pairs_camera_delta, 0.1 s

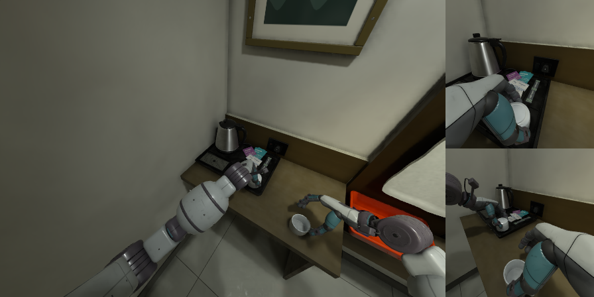R 340 276 595, -50 64 58, -1 -68 74, 87, tips 21 4 153, 30 111 155, 6 112 155. L 175 151 780, 51 60 62, 12 66 -74, 61, tips 21 -18 153, 30 -97 155, 6 -103 154. Base. Head 2 42. Camera 1471, 0 -74 -67

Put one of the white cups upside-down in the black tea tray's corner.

R: position x=+0 y=+0 z=+0 grip=+1 thumb thumb_x=+0 thumb_y=+0 thumb_z=+0 index index_x=+0 index_y=+0 index_z=+0 middle middle_x=+0 middle_y=+0 middle_z=+0 | L: position x=+1 y=+3 z=+4 rotation rx=+0.1 ry=+0.0 rz=-0.1 grip=-15 thumb thumb_x=+1 thumb_y=-14 thumb_z=-2 index index_x=+0 index_y=+10 index_z=-1 middle middle_x=+0 middle_y=+5 middle_z=-1
